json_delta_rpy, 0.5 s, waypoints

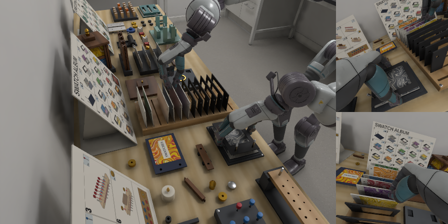R 897 -77 108, 12 28 -95, 93 -37 0, 0, tips 21 49 153, 25 66 155, 9 54 83. L 790 195 32, -2 -17 -99, -99 16 -1, 98, tips 22 3 153, 30 -117 154, 6 -114 154. Base. Camera 1245 590 650, -33 -66 -67, -89 45 -1

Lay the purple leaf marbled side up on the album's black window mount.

{"right": {"position": {"x": 0.4, "y": 0.1, "z": 0.2}, "thumb": {"thumb_x": 2.2, "thumb_y": 18.1, "thumb_z": -6.6}, "index": {"index_x": 2.9, "index_y": -17.5, "index_z": -6.8}, "middle": {"middle_x": 0.0, "middle_y": 2.0, "middle_z": -4.8}}, "left": {"position": {"x": 0.0, "y": 0.1, "z": -1.8}, "rotation": {"roll": 0.0, "pitch": 0.5, "yaw": -0.1}, "grip": 0.86, "thumb": {"thumb_x": -0.2, "thumb_y": 1.4, "thumb_z": 0.1}, "index": {"index_x": 0.0, "index_y": -2.3, "index_z": -0.3}, "middle": {"middle_x": 0.0, "middle_y": -2.3, "middle_z": -0.3}}, "base": {"forward": 0.1, "left": -0.2, "turn_left": 0.0}}
